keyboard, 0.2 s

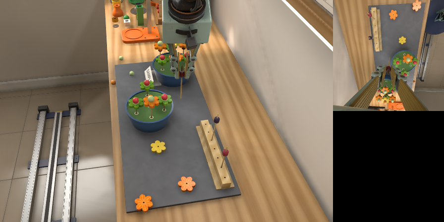R 52 566 739, 1 96 26, -100 1 -1, 17. Camera 1648, 1 71 70, 100 -1 0

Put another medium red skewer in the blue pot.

> a31 r3 w40 q4 x4
